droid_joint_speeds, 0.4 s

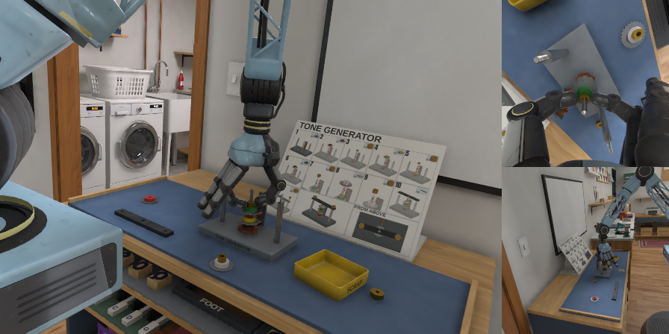R joints 37 36 42 119 -39 39 -112, 618 -31 95, 1 -1 -100, -80 60 -1, 20, tips 0 -24 157, 30 110 169, 0 19 160, -30 106 172. Torso joints 522. Camera -99 -438 411, 84 48 -26, 52 -85 9

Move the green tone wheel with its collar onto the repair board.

[0.17, -0.20, 0.21, -0.05, 0.24, 0.22, -0.19, 0.97, 0.000, 0.000, 0.000, 0.000, -0.019, 0.010, 0.000, 0.000, 0.000, 0.000, -0.003, 0.002, 0.000]
